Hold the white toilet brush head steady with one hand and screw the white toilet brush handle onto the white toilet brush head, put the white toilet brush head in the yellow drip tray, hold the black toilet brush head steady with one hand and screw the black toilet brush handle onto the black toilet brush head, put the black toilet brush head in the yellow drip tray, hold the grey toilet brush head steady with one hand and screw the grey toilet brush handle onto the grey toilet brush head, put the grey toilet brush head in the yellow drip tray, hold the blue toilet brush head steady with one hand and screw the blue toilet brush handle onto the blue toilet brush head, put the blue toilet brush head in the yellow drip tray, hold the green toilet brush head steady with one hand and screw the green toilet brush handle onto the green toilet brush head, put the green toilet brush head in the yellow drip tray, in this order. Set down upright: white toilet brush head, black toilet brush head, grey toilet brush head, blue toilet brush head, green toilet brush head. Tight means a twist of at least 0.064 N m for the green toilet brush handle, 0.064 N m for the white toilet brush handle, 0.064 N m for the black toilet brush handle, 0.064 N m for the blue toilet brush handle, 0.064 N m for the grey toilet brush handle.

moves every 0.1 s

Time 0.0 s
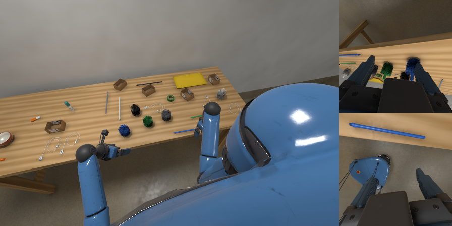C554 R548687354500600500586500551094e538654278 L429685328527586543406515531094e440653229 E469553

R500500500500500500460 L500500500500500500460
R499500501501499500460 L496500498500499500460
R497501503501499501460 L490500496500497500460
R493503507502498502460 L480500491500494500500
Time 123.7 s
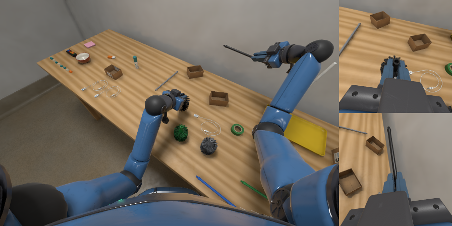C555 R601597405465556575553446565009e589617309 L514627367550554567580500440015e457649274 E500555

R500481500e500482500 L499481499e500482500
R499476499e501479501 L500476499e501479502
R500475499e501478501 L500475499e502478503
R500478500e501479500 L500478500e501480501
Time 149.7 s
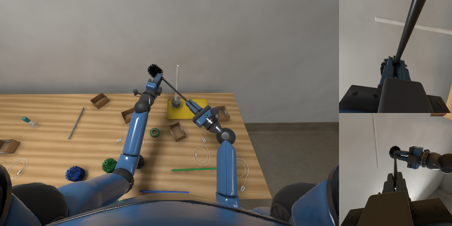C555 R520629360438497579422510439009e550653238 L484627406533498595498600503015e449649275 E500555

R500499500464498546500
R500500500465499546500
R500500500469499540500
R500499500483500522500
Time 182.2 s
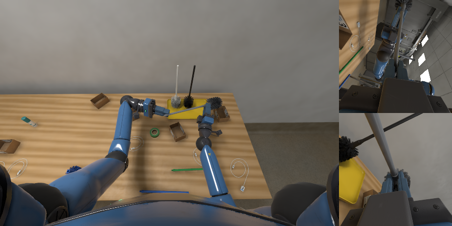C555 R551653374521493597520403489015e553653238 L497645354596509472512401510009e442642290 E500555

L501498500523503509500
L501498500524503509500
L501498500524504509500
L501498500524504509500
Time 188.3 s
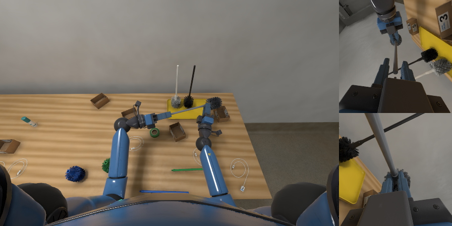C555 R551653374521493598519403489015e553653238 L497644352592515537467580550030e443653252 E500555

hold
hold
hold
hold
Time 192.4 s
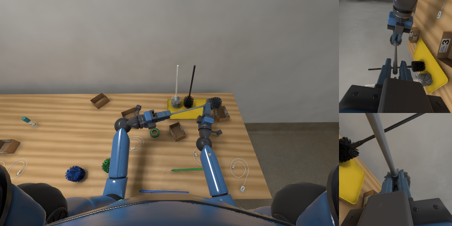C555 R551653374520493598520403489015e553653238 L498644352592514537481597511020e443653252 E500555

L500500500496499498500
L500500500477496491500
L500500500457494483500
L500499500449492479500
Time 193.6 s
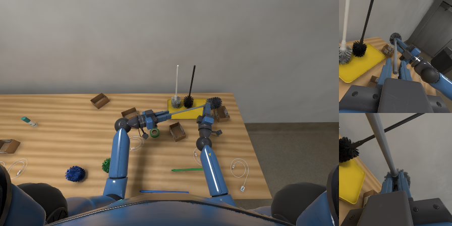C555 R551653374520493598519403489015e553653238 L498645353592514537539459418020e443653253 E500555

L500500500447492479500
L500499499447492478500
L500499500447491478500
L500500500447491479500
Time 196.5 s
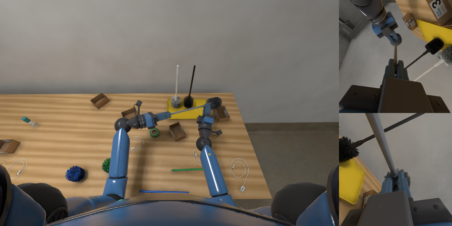C555 R551653374521493598519402489015e553653238 L498645353592514537461554575009e443653253 E500555

L500499499553508521500
L500500500553509521500
L500500500553509521500
L500499500553509521500
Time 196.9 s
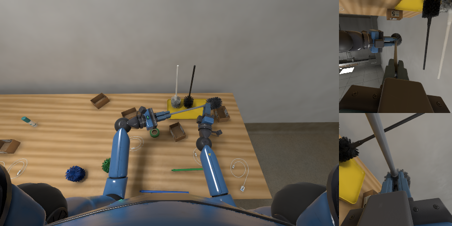C555 R551653374521493598519402489015e553653238 L498645353592515537466479592009e443653253 E500555

L500499499553509521500
L500499499554509521500
L500500499554509521500
L500500500553509521500
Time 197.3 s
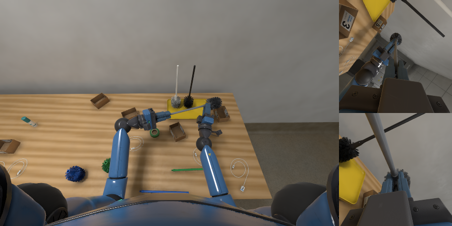C555 R551653374520493598519402489015e553653238 L498645353592514537500407536009e443653252 E500555

L500500500553509522500
L500499500553509522500
L500500499553509521500
L500500499553509521500
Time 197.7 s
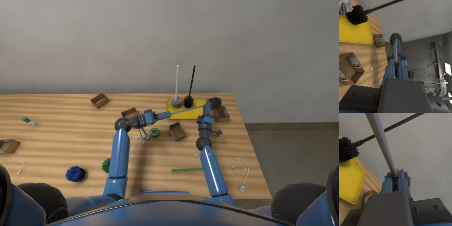C555 R551653374520493598519403489015e553653238 L498645353592514537531416456009e443653252 E500555

L500500499553508521500
L500499500553509522500
L500499500553509522500
L500500500553509521500
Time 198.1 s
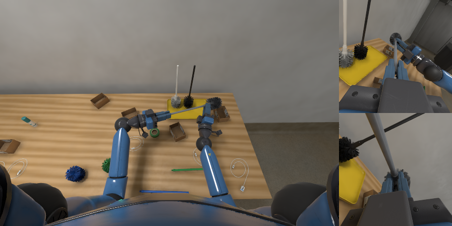C555 R551653374521493598520403489015e553653238 L498645353592515537540477411009e443653253 E500555

L500500499553508521500
L500500499554508521500
L500500499554509521500
L500499500553509522500
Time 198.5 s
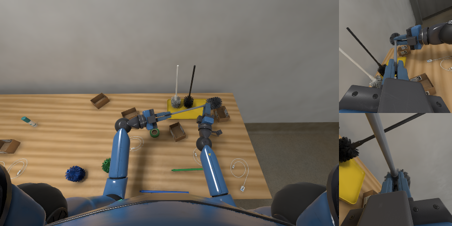C555 R551653374520493598519402489015e553653238 L498645353592514537518569430009e443653252 E500555

L500499500553509522500
L500500500553509521500
L500500499549508519500
L500500499530505512500
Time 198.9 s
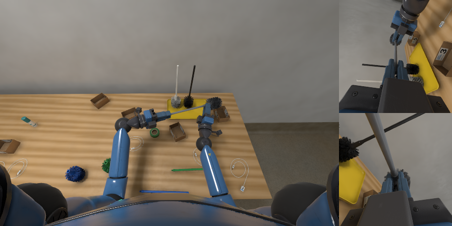C555 R551653374520493598519402489015e553653238 L498645353592514537484599501009e443653252 E500555

L500499499510502504500
L500500500502501501500
L500500500
hold
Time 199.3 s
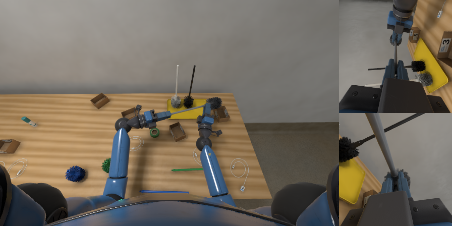C555 R551653374521493598519402489015e553653238 L498645353592514537480597511009e443653253 E500555

L500500499500500500515
L500500499500500500511
hold
hold
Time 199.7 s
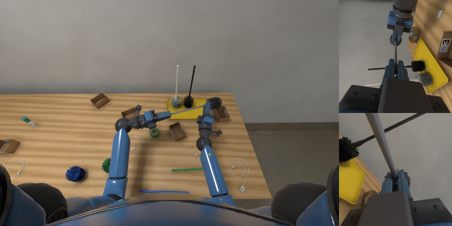C555 R551653374520493598519402489015e553653238 L498645353592514538480597511016e443653252 E500555

L500499500
hold
L500500500496500498500
L500500500477497491500
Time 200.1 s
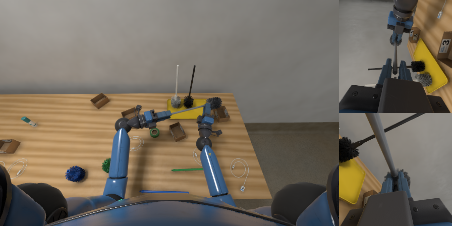C555 R551653374520493598520403489015e553653238 L498645353592514537481598510020e443653253 E500555

L500499500457493483500
L500499500448492479500
L500500499447492478500
L500500500447492479500
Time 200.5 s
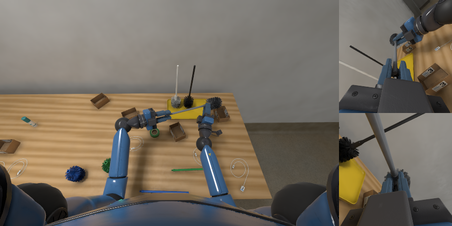C555 R551653374520493598520403489015e553653238 L498645353592514537512579439020e443653253 E500555

L500500500447492479500
L500500500447491479500
L500500500446491479500
L500499500447492478500
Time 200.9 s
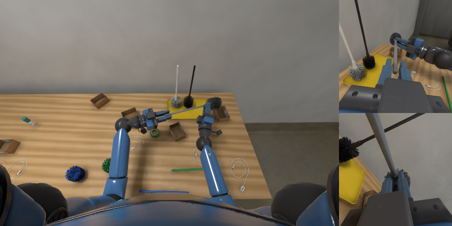C555 R551653374520493598519403489015e553653238 L498645353592515537538502407020e443653252 E500555

L500499499447492478500
L500500499447492479500
L500500500447492479500
L500500500447492478500
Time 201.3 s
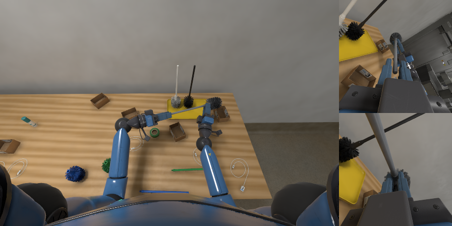C555 R551653374520493598519403489015e553653238 L498645353592515537534424445020e443653253 E500555

L500500500447492478500
L500500500447492479500
L500499500447492479500
L500499500447492479500
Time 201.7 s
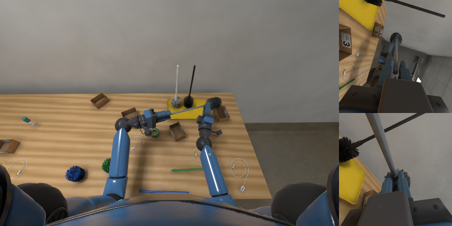C555 R551653374520493598519403489015e553653238 L498645353592514537506403524020e443653253 E500555

L500499500447491479500
L500500500447491479500
L500500499447492478500
L500500499447492478500
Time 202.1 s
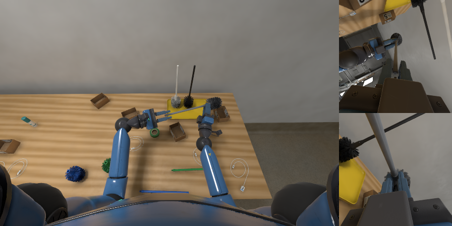C555 R551653374520493598519403489015e553653238 L498645353592515537476445580020e443653253 E500555

L500500500447492479500
L500500500446491479500
L500499500446491479500
L500499500447492478500
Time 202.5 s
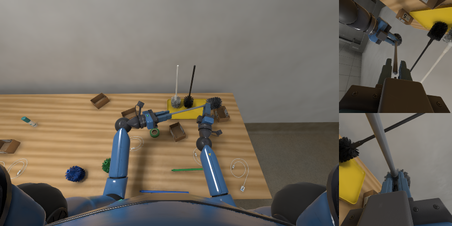C555 R551653374520493598519403489015e553653238 L498645353592515537460541582020e443653253 E500555

L500500500451492480500
L500500500470495488500
L500499500490498496500
hold
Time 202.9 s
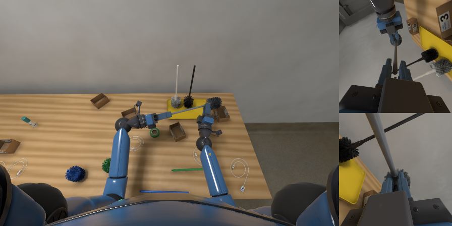C555 R551653374520493598519403489015e553653238 L498645353592514537467580550020e443653253 E500555

L500500499
L500500499501500500480
hold
hold
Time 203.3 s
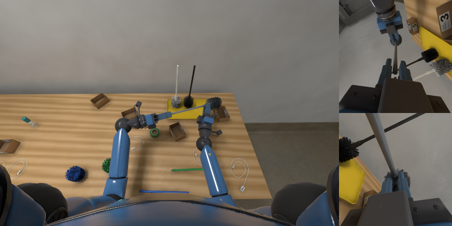C555 R551653374520493598519403489015e553653238 L498645353592514537467580550020e443653252 E500555

hold
hold
hold
L500500500503501502500
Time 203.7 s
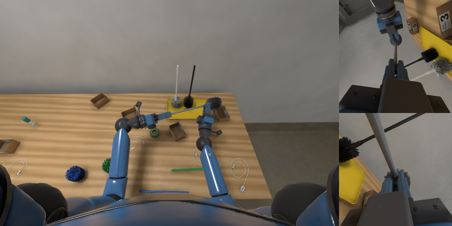C555 R551653374520493598520403489015e553653238 L498645353592514537467580550009e443653252 E500555

L500500500522504509500
L500500500543507517500
L500500500552508521500
L500499500553508521500
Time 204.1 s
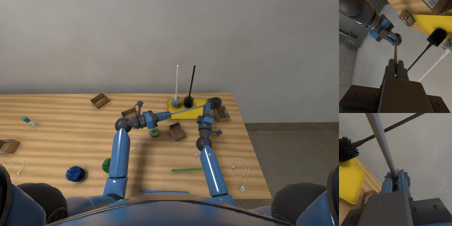C555 R551653374520493598519402489015e553653238 L498645353592514537460533585009e443653253 E500555

L500499499553509521500
L500499499553509522500
L500500500553509521500
L500500500553509521500
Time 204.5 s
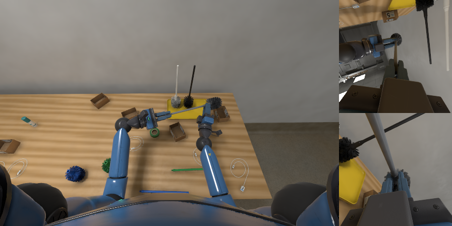C555 R551653374520493598519403489015e553653238 L498645353592515537475448582009e443653253 E500555

L500500500553509521500
L500499499554509521500
L501499499554509521500
L501500499553509522500
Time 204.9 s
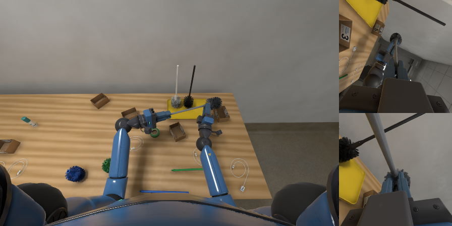C555 R551653374520493598519402489015e553653238 L498645353592514537504404527009e443653252 E500555

L500500500553509522500
L500500500553509521500
L500500500553509521500
L500500499553508522500
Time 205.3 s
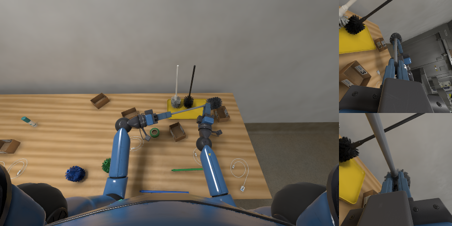C555 R551653374520493598519402489015e553653238 L498645353592514537536429439009e443653253 E500555

L500500499553508522500
L500500500553509522500
L500500500553509522500
L500500500553509521500
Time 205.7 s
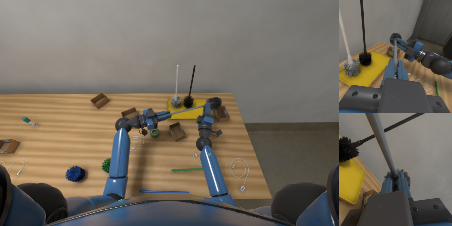C555 R551653374521493598519402489015e553653238 L498645353592514537538499407009e443653253 E500555

L500500499553509521500
L500499499553508522500
L500499499553509522500
L500500500553509521500
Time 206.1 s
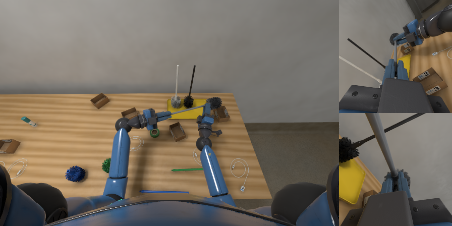C555 R551653374520493598519403489015e553653238 L498645353592515537509583445009e443653253 E500555

L500500500553509521500
L500500500550508520500
L500500499531505512500
L500500499510502504500
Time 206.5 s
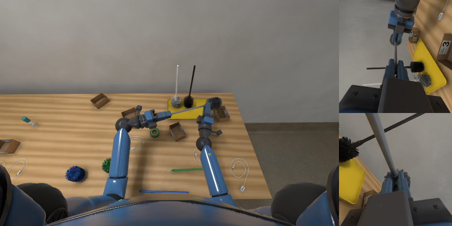C555 R551653374520493598519402489015e553653238 L498645353592514538481598509009e443653252 E500555

hold
hold
L500499500500501500515
L500499500500501500511
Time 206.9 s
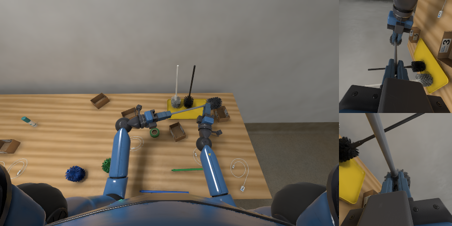C555 R551653374521493598519402489015e553653238 L499645353592514537481598511009e443653253 E500555

hold
L500500499
hold
hold
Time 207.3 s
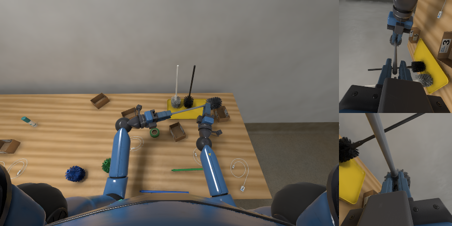C555 R551653374520493598520403489015e553653238 L499645353592514537481598511020e443653253 E500555

hold
hold
L500500500488498495500
L500500500466494486500
L500499500451492481500
